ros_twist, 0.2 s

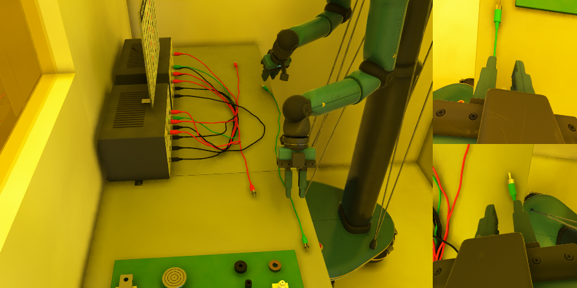R 287 -161 91, 16 -48 -86, -95 -33 0, 24. L 312 469 91, 4 49 -87, 100 -7 0, 24. Base. Camera 550 1251 895, -3 -78 -62, -100 5 -2

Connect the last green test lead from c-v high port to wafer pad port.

right_twist: {linear: {x: -0.066, y: -0.025, z: -0.023}, angular: {x: 0.02, y: -0.02, z: -0.27}}
right_gripper: {position: 0.024}
left_twist: {linear: {x: -0.078, y: 0.069, z: -0.021}, angular: {x: 0.01, y: -0.01, z: 0.25}}
left_gripper: {position: 0.024}
cmd_vel: {linear: {x: 0.000, y: 0.000}, angular: {z: 0.00}}
